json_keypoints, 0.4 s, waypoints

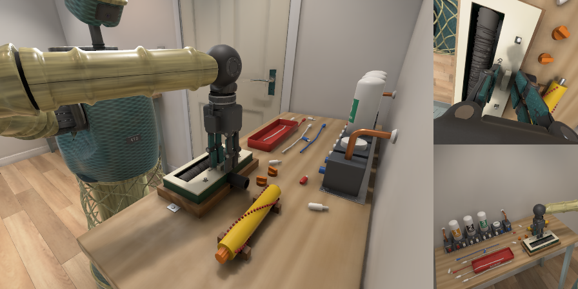R 651 48 74, 0 0 -100, 99 14 0, 34. Camera 984 -297 335, -66 63 -41, 70 71 -3
{"arm": {"points": [650.1, 47.9, 194.0, 623.7, 43.7, 73.9, 677.4, 51.4, 74.1]}}

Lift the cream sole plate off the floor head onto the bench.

{"arm": {"points": [650.6, 47.3, 193.8, 641.0, 45.6, 73.8, 661.1, 48.5, 73.8]}}
